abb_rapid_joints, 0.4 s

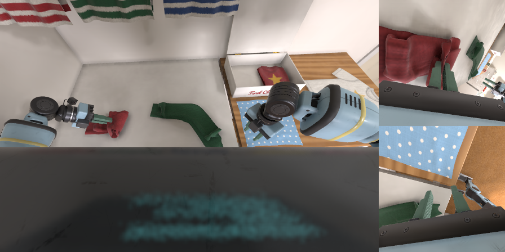R joints 72 55 -74 121 65 -88 121, 379 -243 214, 0 0 -100, -84 -54 -1, 40. L joints 30 42 -6 80 87 -81 10, 466 363 161, 19 -68 -71, 20 -68 71, 6. Torso joints 469. Base. Head 0 62. Camera 136 0 728, 47 0 -88, 0 -100 0
T_ROB_R: MoveAbsJ [71.7,54.7,-74.2,121.0,64.8,-87.7,121.4], vmax, fine, tool0;
T_ROB_R: g_MoveTo 39.7;
T_ROB_L: MoveAbsJ [30.0,42.2,-6.4,79.8,86.8,-80.5,9.8], vmax, fine, tool0;
T_ROB_L: g_MoveTo 6.1;
Set_torso [469.3];
Set_base [0.0,0.0,0.0];
Set_head [0.0,61.9];

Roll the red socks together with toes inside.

T_ROB_L: MoveAbsJ [30.8,42.9,-6.8,78.5,85.9,-80.8,9.6], vmax, fine, tool0;
T_ROB_L: g_MoveTo 4.3;
Set_base [0.0,0.1,0.0];
